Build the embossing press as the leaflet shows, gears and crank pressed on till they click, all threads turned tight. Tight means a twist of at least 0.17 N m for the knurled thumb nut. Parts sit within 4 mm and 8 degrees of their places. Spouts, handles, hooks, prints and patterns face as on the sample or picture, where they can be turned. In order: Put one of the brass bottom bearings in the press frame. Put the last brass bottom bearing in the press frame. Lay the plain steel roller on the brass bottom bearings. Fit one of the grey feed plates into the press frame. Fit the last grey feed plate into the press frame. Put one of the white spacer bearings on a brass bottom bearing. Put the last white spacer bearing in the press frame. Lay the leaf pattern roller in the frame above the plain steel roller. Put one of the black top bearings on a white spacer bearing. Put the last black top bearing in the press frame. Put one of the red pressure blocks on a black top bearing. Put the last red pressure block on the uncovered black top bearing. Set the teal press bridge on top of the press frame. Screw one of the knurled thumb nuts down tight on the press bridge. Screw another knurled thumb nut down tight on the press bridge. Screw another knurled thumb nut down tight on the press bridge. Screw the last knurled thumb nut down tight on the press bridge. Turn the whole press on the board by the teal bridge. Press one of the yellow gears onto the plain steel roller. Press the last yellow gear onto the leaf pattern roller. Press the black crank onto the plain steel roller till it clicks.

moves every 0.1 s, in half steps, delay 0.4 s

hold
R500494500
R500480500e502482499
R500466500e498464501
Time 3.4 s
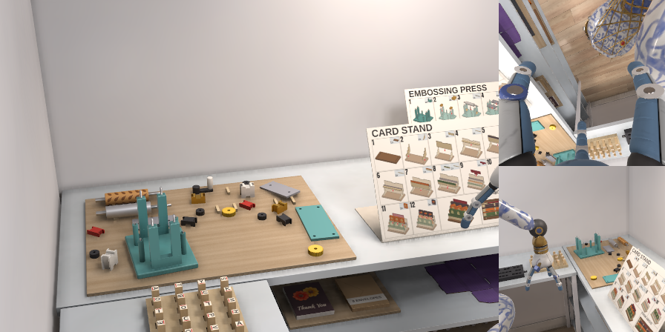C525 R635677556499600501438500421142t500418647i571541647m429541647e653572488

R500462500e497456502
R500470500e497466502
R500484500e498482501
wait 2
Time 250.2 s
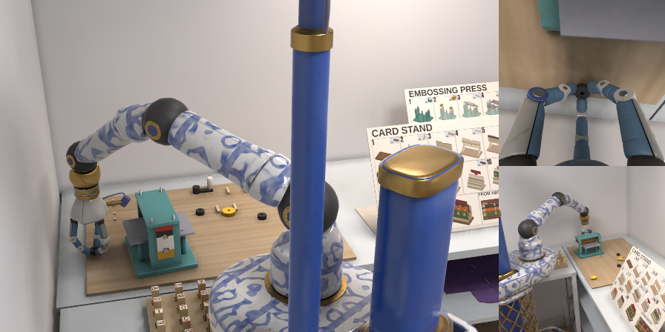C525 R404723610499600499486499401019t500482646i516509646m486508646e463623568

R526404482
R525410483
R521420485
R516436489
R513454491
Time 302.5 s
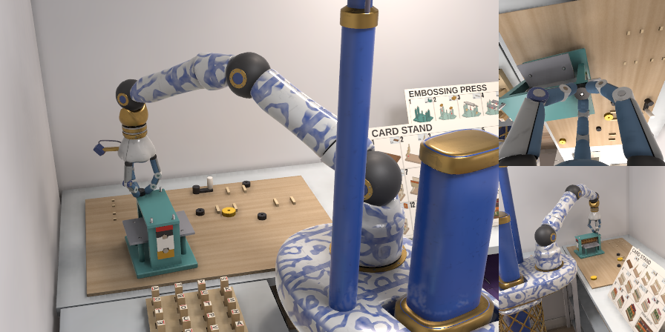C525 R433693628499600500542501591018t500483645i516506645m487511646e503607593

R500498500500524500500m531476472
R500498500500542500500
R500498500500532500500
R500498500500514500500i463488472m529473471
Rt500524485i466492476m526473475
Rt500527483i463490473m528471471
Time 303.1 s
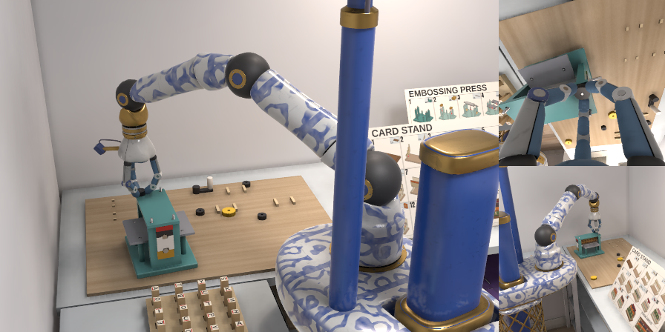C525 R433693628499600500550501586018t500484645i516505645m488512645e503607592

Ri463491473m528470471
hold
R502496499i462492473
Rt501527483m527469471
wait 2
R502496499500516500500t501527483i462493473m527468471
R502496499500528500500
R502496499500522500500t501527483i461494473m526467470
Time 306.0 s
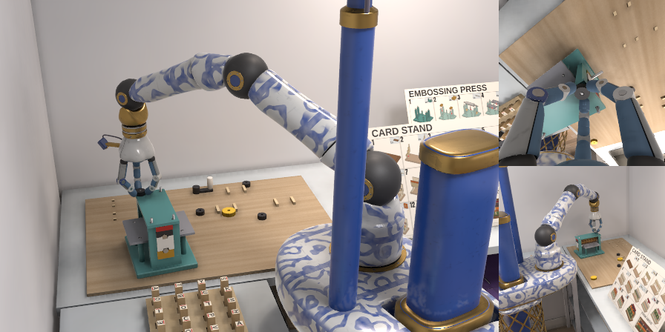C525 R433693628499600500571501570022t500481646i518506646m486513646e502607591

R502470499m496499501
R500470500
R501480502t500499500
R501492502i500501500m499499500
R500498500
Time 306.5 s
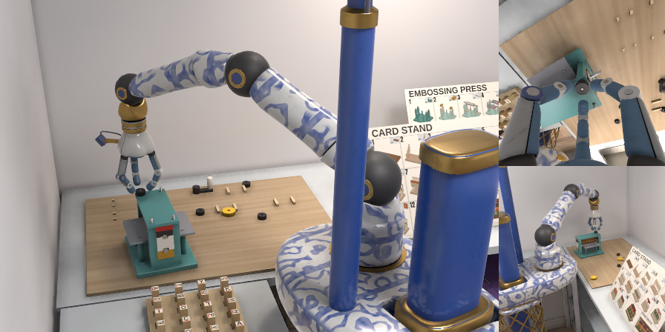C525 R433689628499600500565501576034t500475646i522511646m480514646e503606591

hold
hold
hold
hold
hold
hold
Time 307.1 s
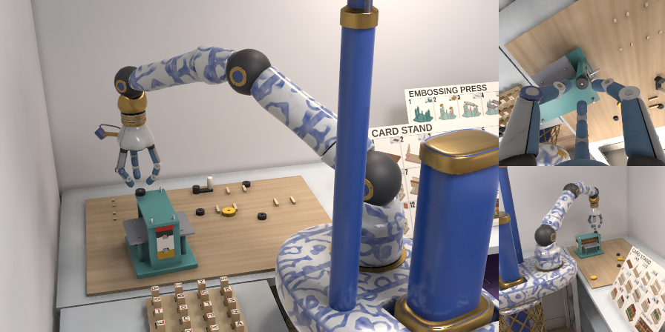C525 R433685628499600500565501576036t500474646i522513646m478513647e503605591

hold
hold
R500486500
R500472500
R500464500
R500466500
R500480500
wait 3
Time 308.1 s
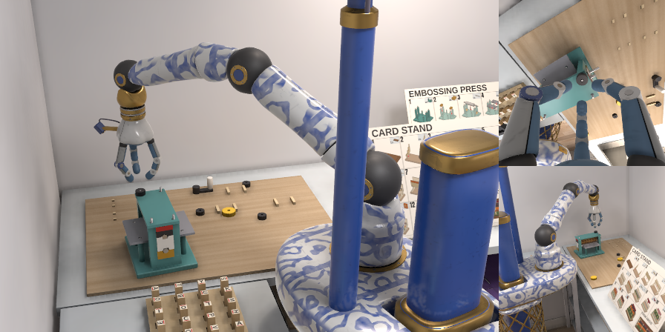C525 R433680628499600500565501576036t500474646i522513646m478513647e504604590

B500499501
B500498502
hold
hold
R500500500
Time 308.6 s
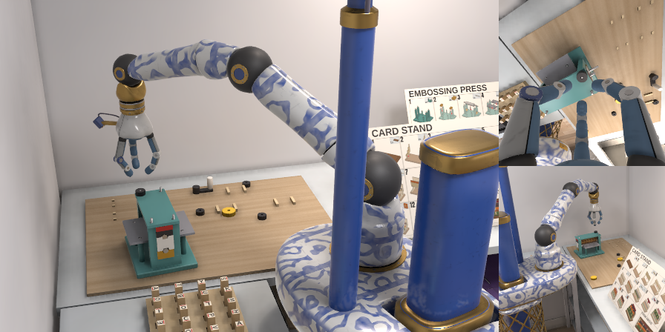C525 R433678628499600500565501576036t500474646i522513646m478513647e504603590

hold
hold
R507502507500488500500
R516506516500474500500
R530522533500454500500
R543538545500434500500
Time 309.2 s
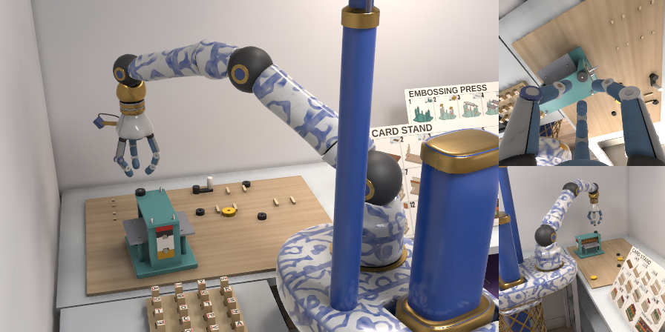C525 R433678628499600500564501576036t500474646i522513646m478513647e504603590

R552542554500420500500
R557534558500412500500
R559520561500408500500
R559510561500408500500
R556504561500408500500
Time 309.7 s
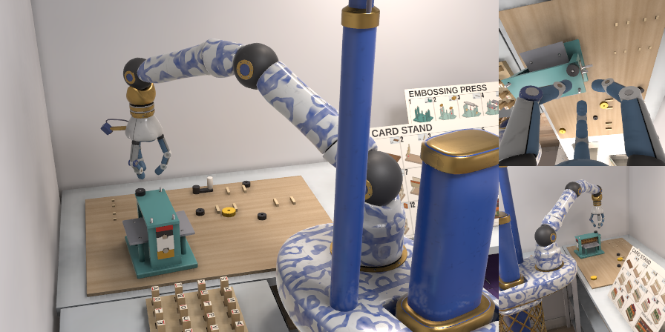C525 R439683634499600500535501594036t500474646i522513646m478513647e508602594

R556504561500408500500
R556510561500408500500
R554522557500414500500
R540554540500438500500
R522586521500466500500
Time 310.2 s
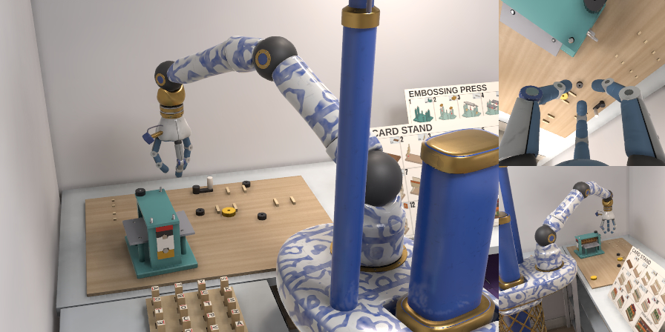C525 R454688651499600500452500588036t500474646i522513646m478513647e519602606

R507596507e497544527
R501588502
R500566500500500500500
R499544498
R499522498
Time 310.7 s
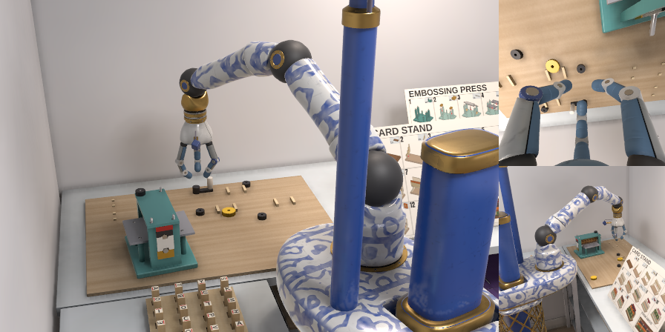C525 R466700663498600499409499541036t500474646i522513646m478513647e526608616

R500508500
hold
hold
hold
hold
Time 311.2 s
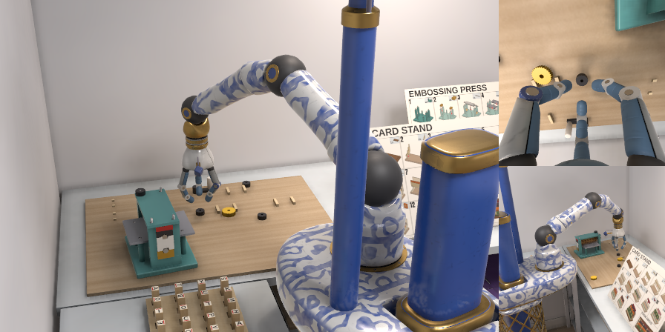C525 R466716664499600499408499540036t500474646i522513646m478513647e524616619

hold
R502510499
R502522499
R500534500502498499500
R498538501
R500532500
R502524499
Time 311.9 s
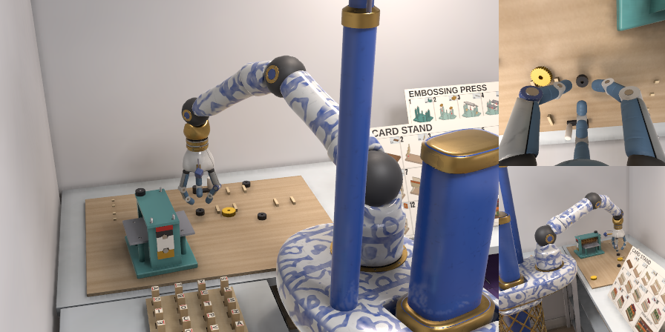C525 R467718664499600499408499540036t500474646i522513646m478513647e524617619

R500514500
R500506500
R500502500
hold
hold
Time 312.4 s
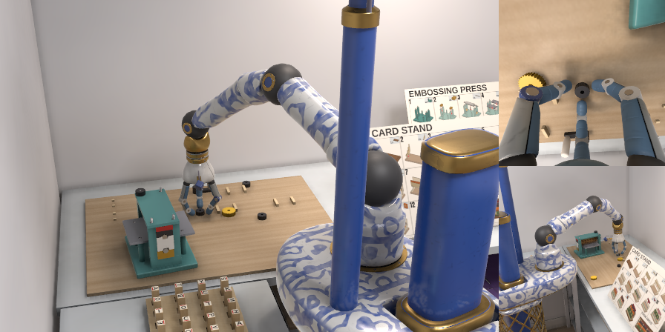C525 R467726664499600500408499539036t500474646i522513646m478513647e522622620

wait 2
Rt500504500i496498500m505497499
Rm505497499
Rt500504500i496498500m505497500
Rt500504500i496498500m504498500
Rt500504500i496498500m504498500
Rt500504500i496497500m504498500
Rt500504500i496497500m504498500
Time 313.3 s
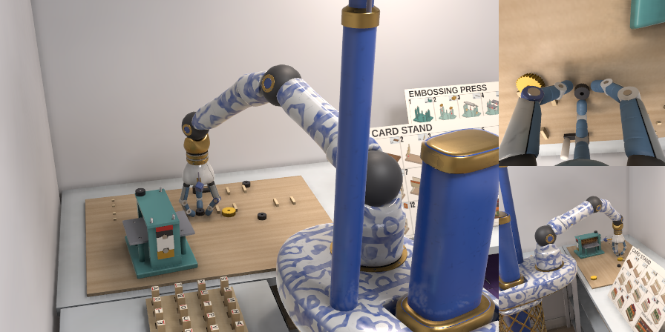C525 R466727664499600500408499539030t500477646i520512646m481511646e522622620

Rt500503498i495497497m505497497
Rt500508496i488493493m511493493
Rt500512494i484491490m516491490
R502492499
R502476499
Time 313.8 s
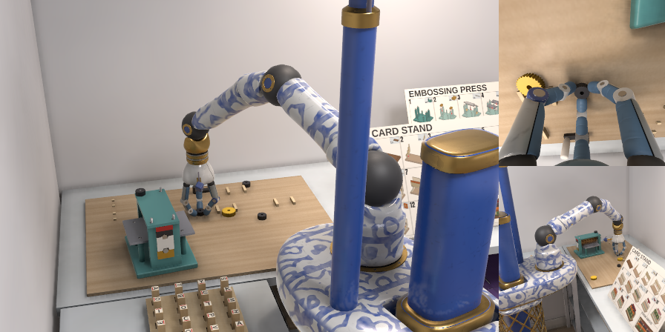C525 R466727664499600500408499539021t500481647i517510647m484509647e522622620

R502458496i486492492
R507440493
R511424488
R514412485
R513406484
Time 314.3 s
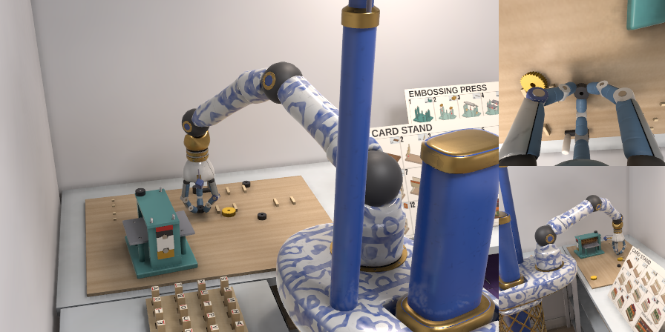C525 R467723663499600500408499539019t500482646i515509646m485508646e522621620

R513404484
R514410485
R513420486
R509436489
R507452493
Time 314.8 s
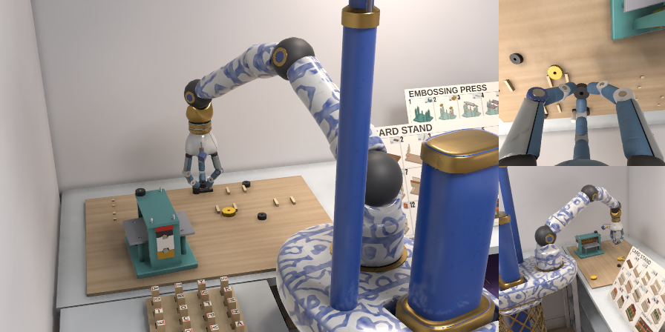C525 R470701660499600501408499539019t500482646i515509646m485508646e528605615

R504472495e511492498
R502488499
R500496500
hold
hold
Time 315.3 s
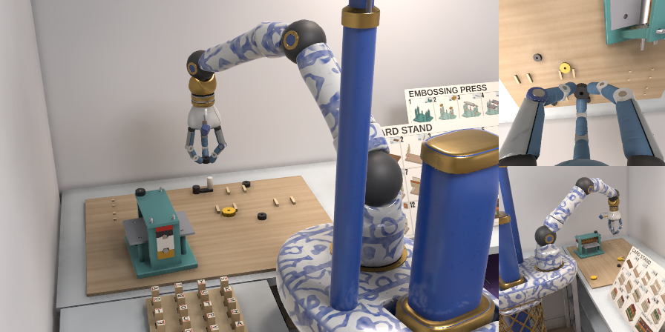C525 R472683657499600500408499539019t500482646i515509646m485508646e533594609

hold
hold
hold
hold
B501502499
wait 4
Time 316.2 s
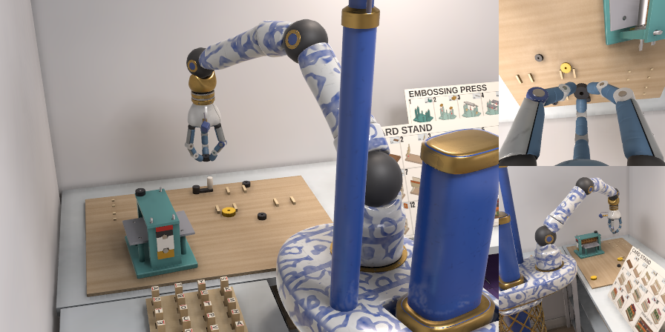C525 R472682657499600500408499539019t500482646i515509646m485508646e534594609

Rt500512494i487491493m515493492
hold
hold
R499498491500488500500
R496498481500472500500
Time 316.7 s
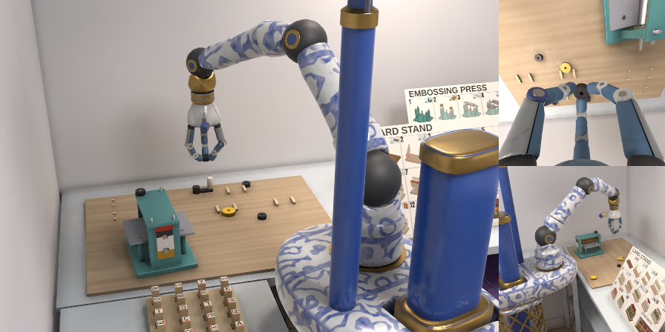C525 R472682657499600500408499539019t500482646i515509646m485508646e534594609

R492498467500452500500
R488500457500436500500
R486502449500424500500
R487502443500416500500i485492492m514491492
R485502440500412500500
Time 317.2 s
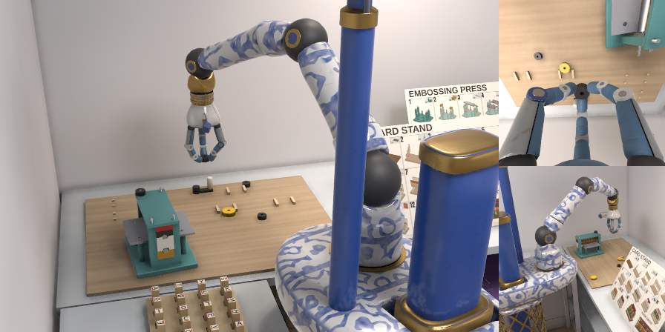C525 R472682655499600500405499530019t500482646i516509646m486509646e534593609

R485502440499412498500
R485504440497412499500
R486504441498412501500
R486502441500412500500e508502504
R485502440500412500500
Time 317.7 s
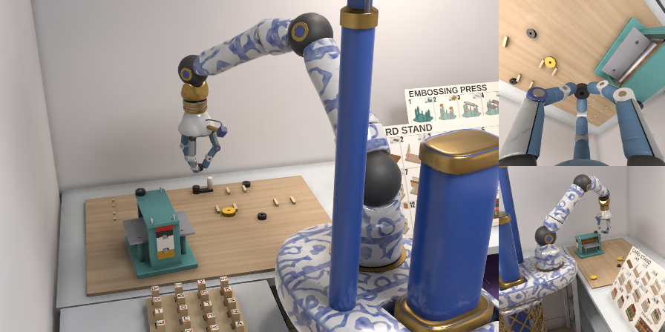C525 R468682640499600501409499458019t500482646i515509646m486508646e536590606

R483504441498412501500
R485504440498412501500
R485502440500412500500
R485502440500412500500
R485504440500412500500
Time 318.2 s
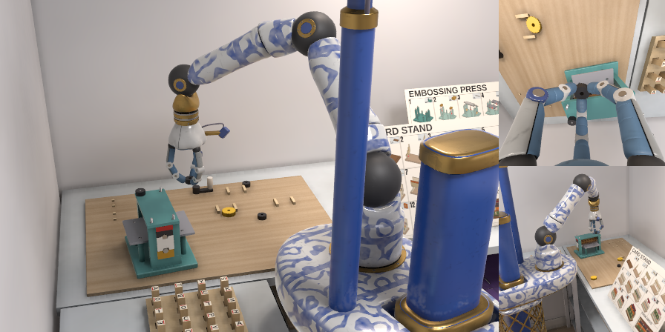C525 R464683624499600500471500404019t500482646i515509646m485508646e538589606

R485504443500414500500
R487502446500420500500e487518514
R487504453498430501500
R493510468498452501500
R497516482500476500500
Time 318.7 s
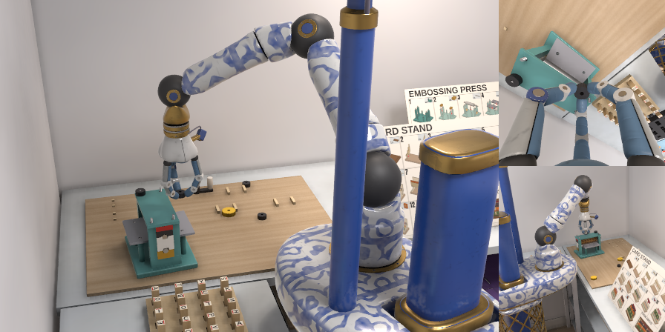C525 R460684607499600500552500415019t500482646i515509646m485508646e537591607

R498512494500490500500
hold
hold
R500500500500500500500
hold
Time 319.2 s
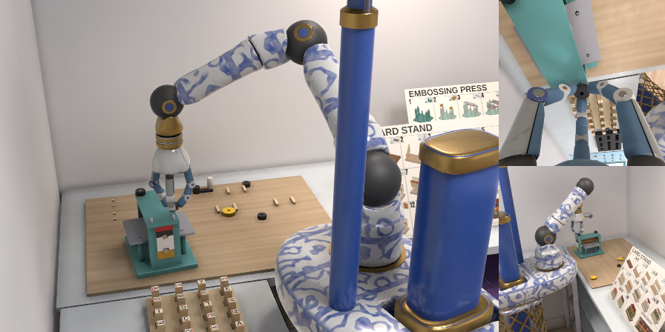C525 R458687596499600499589501454019t500482646i515509646m485508646e534595610

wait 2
R500506500
R500512500502500499500
R501514502
R500510500
R502506499
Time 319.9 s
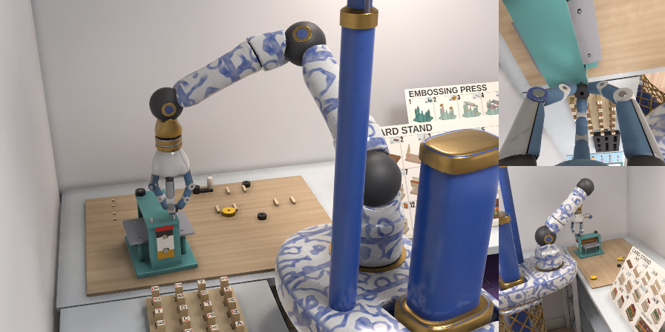C525 R457688596499600499590501456019t500482646i515509646m485508646e533595610

hold
hold
R500498500i486490492m515493493
hold
R500504500
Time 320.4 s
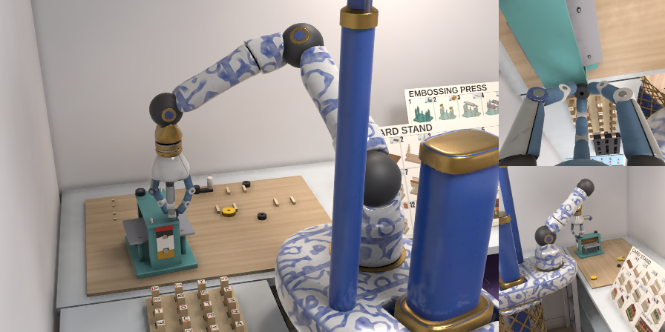C525 R458691596499600500590501456019t500482645i515509646m485508646e532596610

R500506500
R500504500
Rt500509495i488493493m512493493
Ri487492493m512492493
Rt500510496
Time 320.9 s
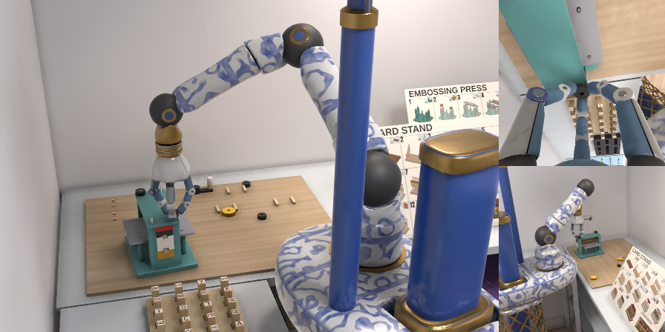C525 R457691596499600500590501456019t500482645i516509646m486509646e532596610

R501500502500504500500t500510496i486492493m513492493
R500500500500528500500t500511495i485492492m514492492
R500500500500556500500
R500500500500582500500m514491492
R500500500500602500500
R500500500500610500500
R501500502500610500500
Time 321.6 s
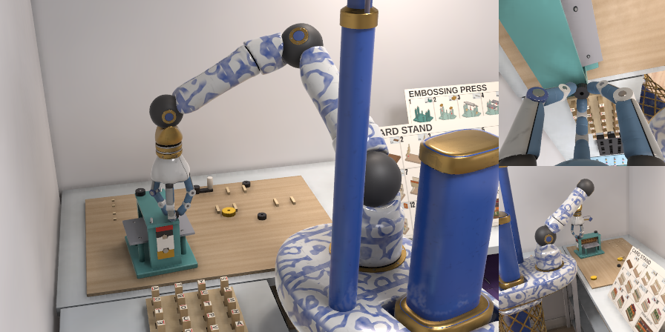C525 R458692596499600499585500448019t500482646i516509646m486508646e532596610

R501500502502610499500
R500500500502610499500
R500500500500610500500e492486474
R501500502500610500500
R501500502500610500500
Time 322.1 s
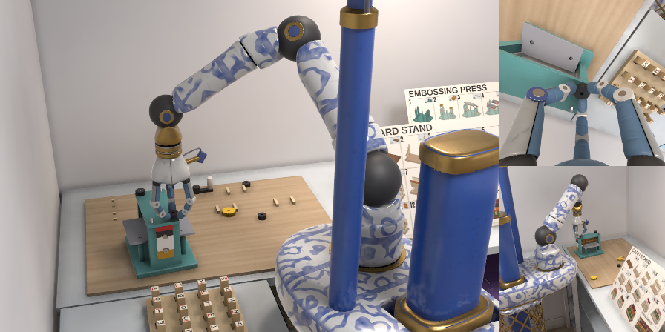C525 R457692596499600499510499400019t500482645i515509646m486508646e529590602

R500500500500610500500
R502500499500610500500
R502500499502610499500
R502500499502610499500
R502500499500610500500
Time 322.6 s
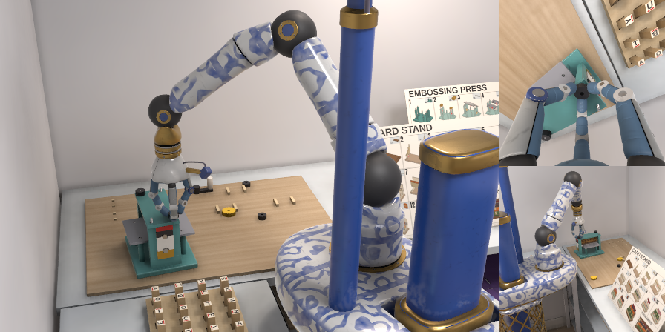C525 R457692597500600499418500442019t500482645i515509646m486508646e526585593

R502500499500610500500
R502500499500610500500
R502500499501610502500
R502500499501610502500
R502500499500610500500
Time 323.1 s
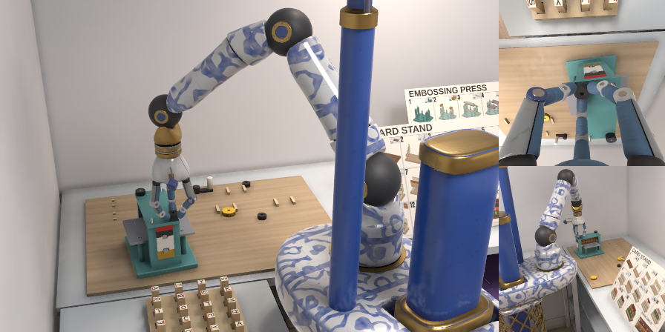C525 R457692597500600499409500542019t500482645i515509646m486508646e523583585

R500500500500610500500
R500500500500610500500
R500500500500610500500
R500500500500610500500e492498481
R499500498500610500500
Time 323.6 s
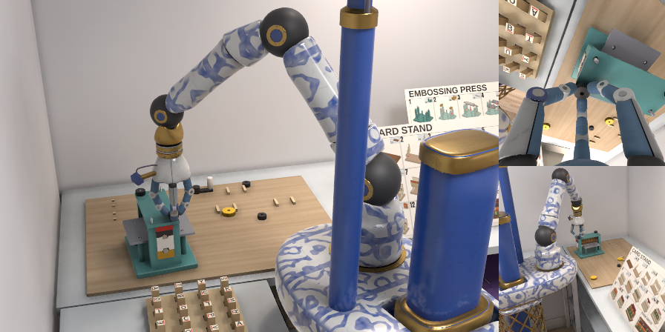C525 R457692597499600499492501600019t500482645i516509646m486508646e521581577

R499500498500610500500
R500500500502610499500
R500500500502610499500
R500500500500606500500
R500500500500592500500e482508456
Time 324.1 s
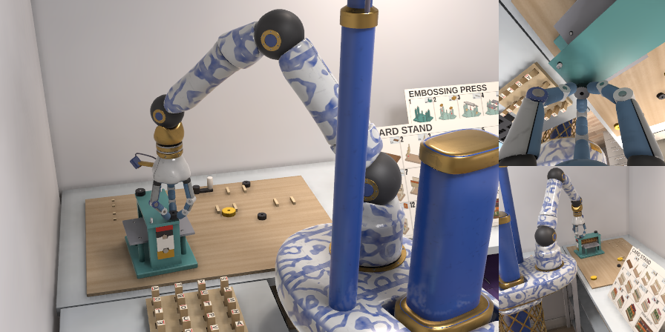C525 R457692597499600499582502557019t500482645i515509646m486508646e518580571

R502502499502576499500e467518428
R500500500502548499500
hold
hold
R500500500500496500500t500510496i487494493m512492493e496502491
